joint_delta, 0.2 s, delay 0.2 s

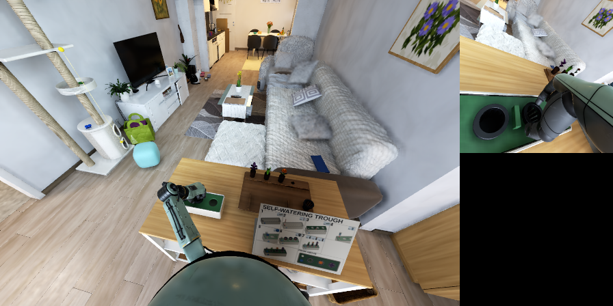R joints -34 16 91 -39 -97 74, 600 187 106, 2 -3 -100, 67 -74 3, 31, tips 20 22 148, 19 90 150, 8 54 76, -14 52 68. Torso joints 705. Base. Camera 138 0 930, 71 0 -70, 0 -100 0

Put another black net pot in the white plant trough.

R500497496501506505485t500509499i501490499m500500500r500500500 B500500500
